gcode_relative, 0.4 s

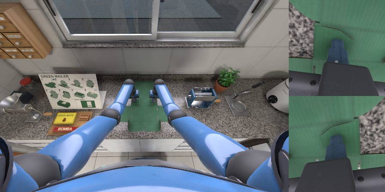R 621 -83 21, 0 15 -99, -1 -99 -15, 0. L 623 69 21, 0 -15 -99, -1 -99 15, 0. Base. Head -1 56. Camera 100 -1 851, 57 -1 -82, -1 -100 0

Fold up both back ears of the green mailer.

T1 G91 G1 X-1.4 Y-10.2 Z37.1 A2.3 B-0.8 C0.0 S1.1
T2 G91 G1 X-0.8 Y10.7 Z37.7 A-2.3 B-0.9 C0.1 S0.0
